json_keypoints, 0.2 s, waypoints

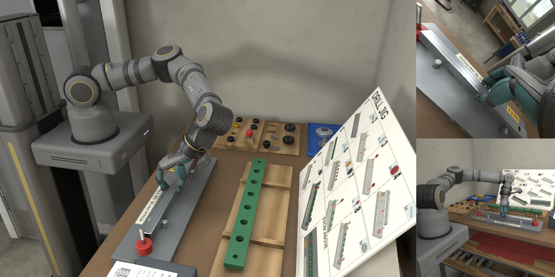R 396 -196 46, 0 -1 -100, -100 -7 0, 15, tips 14 26 104, 20 54 105, 5 53 105. Base. Camera 666 -793 534, -25 84 -48, 96 26 -4
{"arm": {"points": [395.5, -194.2, 165.6, 413.3, -194.8, 45.7, 378.7, -197.0, 45.6], "thumb": [14.2, 26.0, 104.3], "index": [19.9, 53.6, 105.4], "middle": [5.0, 53.0, 104.7]}, "base": [0.0, 0.0, 0.000]}

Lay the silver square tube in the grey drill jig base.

{"arm": {"points": [395.0, -194.6, 159.3, 405.6, -195.7, 39.4, 385.3, -197.0, 39.3], "thumb": [16.9, 44.9, 97.3], "index": [18.5, 43.2, 101.9], "middle": [5.2, 44.3, 100.9]}, "base": [-0.1, 0.1, 0.000]}
